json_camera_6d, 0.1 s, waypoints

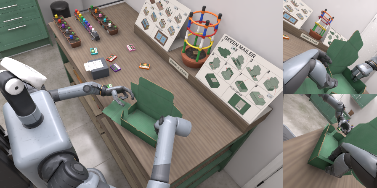R 103 209 1105, 8 61 79, -65 -57 51, 8, tips 16 32 124, 24 54 125, 6 58 125, -13 40 67. L -79 37 1197, 65 71 -27, -75 57 -33, 53, tips 17 -12 124, 27 -81 125, 6 -81 124, -13 -40 67. Base. Camera 1819, 2 -66 -75
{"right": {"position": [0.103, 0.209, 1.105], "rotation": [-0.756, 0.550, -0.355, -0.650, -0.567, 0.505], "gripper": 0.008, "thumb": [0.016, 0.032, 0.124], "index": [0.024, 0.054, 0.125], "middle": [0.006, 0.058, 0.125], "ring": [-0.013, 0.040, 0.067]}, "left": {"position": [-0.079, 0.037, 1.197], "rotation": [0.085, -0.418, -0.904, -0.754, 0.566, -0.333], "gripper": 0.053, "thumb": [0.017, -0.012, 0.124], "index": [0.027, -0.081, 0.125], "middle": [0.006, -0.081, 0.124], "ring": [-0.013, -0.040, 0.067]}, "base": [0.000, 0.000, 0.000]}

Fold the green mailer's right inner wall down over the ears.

{"right": {"position": [0.096, 0.209, 1.105], "rotation": [-0.834, 0.471, -0.288, -0.545, -0.625, 0.558], "gripper": 0.000, "thumb": [0.021, 0.064, 0.111], "index": [0.023, 0.043, 0.119], "middle": [0.006, 0.043, 0.118], "ring": [-0.013, 0.040, 0.064]}, "left": {"position": [-0.071, 0.029, 1.215], "rotation": [0.134, -0.351, -0.927, -0.778, 0.542, -0.318], "gripper": 0.053, "thumb": [0.017, -0.012, 0.124], "index": [0.027, -0.082, 0.125], "middle": [0.006, -0.082, 0.124], "ring": [-0.013, -0.040, 0.067]}, "base": [0.000, 0.000, 0.000]}
